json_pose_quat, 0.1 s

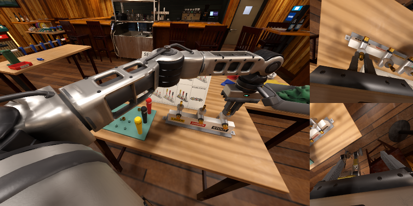R 377 -281 311, 0 0 -100, 0 -100 0, 110. L 536 -41 130, 0 0 -100, -48 88 0, 17. Base. Head 34 42. Camera 109 47 452, 61 42 -67, 57 -82 0
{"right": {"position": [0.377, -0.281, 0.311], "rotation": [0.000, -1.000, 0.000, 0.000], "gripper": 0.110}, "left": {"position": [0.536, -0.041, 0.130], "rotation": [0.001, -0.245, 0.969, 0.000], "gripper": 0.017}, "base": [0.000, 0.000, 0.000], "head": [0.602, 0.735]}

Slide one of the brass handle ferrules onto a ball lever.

{"left": {"rotation": [0.001, -0.245, 0.970, 0.001], "gripper": 0.028}, "head": [0.600, 0.733]}
